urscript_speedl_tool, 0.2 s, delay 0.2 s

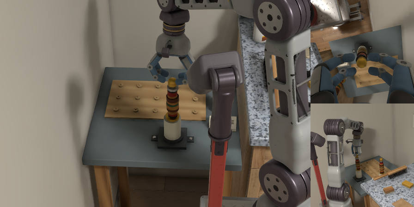R 26 892 1176, -4 99 -16, -96 0 26, 27, tips 19 -23 130, 18 21 130, -18 21 130, -18 -22 130. Camera 1118, -1 64 77, 100 2 0

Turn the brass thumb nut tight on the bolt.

speedl(in_tool([-0.003, -0.003, 0.001, -0.01, -0.26, -0.13]), a=5)
rq_move(195)
set_thumb([0.000, -0.004, 0.006])
set_index([0.000, 0.000, 0.000])
set_middle([0.000, 0.000, 0.000])
set_ring([0.000, 0.000, 0.000])
